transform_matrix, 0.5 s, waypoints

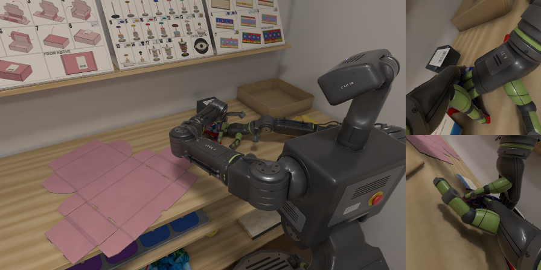R 580 4 721, 29 20 -94, 65 67 34, 96, tips 120 35 37, 26 142 100, 4 149 106, -18 144 97, -24 37 55. L 607 30 762, 0 2 -100, -82 58 1, 96, tips 12 15 122, 22 -118 118, 4 -122 122, -15 -131 110, -35 -119 91. Base. Camera -291 546 1466, 75 -34 -57, -40 -91 2
right matrix: -0.700 0.653 0.288 0.580 0.711 0.675 0.197 0.004 -0.066 0.343 -0.937 0.721; gripper: 0.096; thumb: 0.120 0.035 0.037; index: 0.026 0.142 0.100; middle: 0.004 0.149 0.106; ring: -0.018 0.144 0.097; little: -0.024 0.037 0.055
left matrix: -0.578 -0.816 -0.002 0.607 -0.816 0.578 0.017 0.030 -0.013 0.011 -1.000 0.762; gripper: 0.096; thumb: 0.012 0.015 0.122; index: 0.022 -0.118 0.118; middle: 0.004 -0.122 0.122; ring: -0.015 -0.131 0.110; little: -0.035 -0.119 0.091
base: 0.000 0.000 0.000

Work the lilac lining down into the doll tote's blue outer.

right matrix: -0.700 0.654 0.287 0.585 0.711 0.675 0.197 0.008 -0.065 0.342 -0.937 0.720; index: 0.026 0.142 0.099; middle: 0.004 0.149 0.105
left matrix: -0.562 -0.825 -0.057 0.606 -0.821 0.565 -0.081 0.029 0.099 0.001 -0.995 0.757; thumb: 0.015 0.013 0.123; middle: 0.004 -0.121 0.123
